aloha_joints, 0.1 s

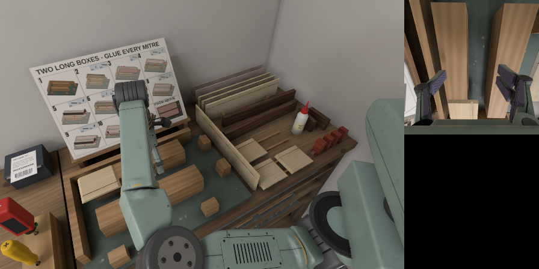R joints -33 110 77 91 70 102 73, 718 -143 130, 1 0 -100, -70 72 0, 101. Torso joints 600. Base. Camera 445 244 693, 18 -68 -71, -97 -24 -1
[-0.572, 1.919, 1.339, 1.590, 1.220, 1.780, 1.276, 0.84, 0.600, 0.000, 0.000, 0.000]

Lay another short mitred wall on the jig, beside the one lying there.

[-0.556, 1.933, 1.310, 1.722, 1.166, 1.756, 1.120, 0.84, 0.600, 0.000, 0.000, 0.000]
